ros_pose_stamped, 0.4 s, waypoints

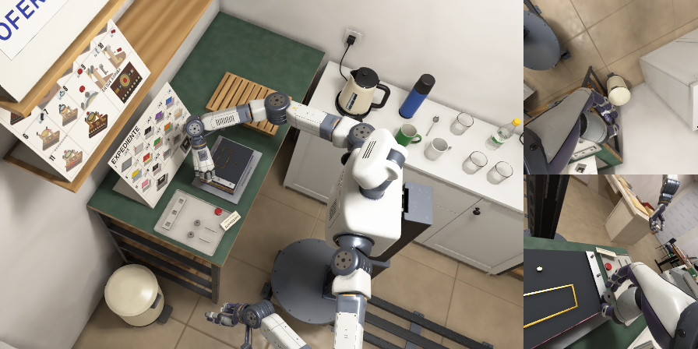R 604 -152 91, 0 5 -100, -52 85 4, 31, tips 15 24 124, 23 70 125, 6 70 125, -10 41 66, -22 39 59. L 463 403 159, 95 -3 -31, 31 1 95, 10, tips 15 -34 124, 24 -59 125, 7 -60 125, -10 -40 66, -21 -39 59. Camera 398 645 1703, -1 -46 -89, -98 -17 10
right_pose: {position: {x: 0.6035, y: -0.1518, z: 0.0910}, orientation: {x: -0.273, y: 0.962, z: 0.024, w: 0.007}}
right_gripper: {position: 0.0308}
right_thumb: {thumb_x: 0.0148, thumb_y: 0.0240, thumb_z: 0.1238}
right_index: {index_x: 0.0234, index_y: 0.0700, index_z: 0.1252}
right_middle: {middle_x: 0.0059, middle_y: 0.0697, middle_z: 0.1250}
right_ring: {ring_x: -0.0096, ring_y: 0.0407, ring_z: 0.0658}
right_little: {little_x: -0.0215, little_y: 0.0393, little_z: 0.0593}
left_pose: {position: {x: 0.4633, y: 0.4030, z: 0.1591}, orientation: {x: 0.574, y: 0.570, z: 0.406, w: 0.426}}
left_gripper: {position: 0.0099}
left_thumb: {thumb_x: 0.0152, thumb_y: -0.0344, thumb_z: 0.1244}
left_index: {index_x: 0.0235, index_y: -0.0591, index_z: 0.1251}
left_middle: {middle_x: 0.0066, middle_y: -0.0596, middle_z: 0.1251}
left_ring: {ring_x: -0.0100, ring_y: -0.0403, ring_z: 0.0656}
left_little: {little_x: -0.0212, little_y: -0.0389, little_z: 0.0593}

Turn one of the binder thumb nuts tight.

right_pose: {position: {x: 0.6034, y: -0.1534, z: 0.0914}, orientation: {x: -0.304, y: 0.953, z: 0.019, w: 0.004}}
right_gripper: {position: 0.0307}
right_thumb: {thumb_x: 0.0148, thumb_y: 0.0242, thumb_z: 0.1239}
right_index: {index_x: 0.0238, index_y: 0.0696, index_z: 0.1252}
right_middle: {middle_x: 0.0059, middle_y: 0.0692, middle_z: 0.1249}
right_ring: {ring_x: -0.0096, ring_y: 0.0406, ring_z: 0.0658}
right_little: {little_x: -0.0214, little_y: 0.0393, little_z: 0.0594}
left_pose: {position: {x: 0.4628, y: 0.4028, z: 0.1596}, orientation: {x: 0.574, y: 0.569, z: 0.406, w: 0.426}}
left_gripper: {position: 0.0098}
left_index: {index_x: 0.0235, index_y: -0.0589, index_z: 0.1251}
left_middle: {middle_x: 0.0065, middle_y: -0.0604, middle_z: 0.1252}
left_ring: {ring_x: -0.0101, ring_y: -0.0402, ring_z: 0.0654}
left_little: {little_x: -0.0209, little_y: -0.0389, little_z: 0.0594}
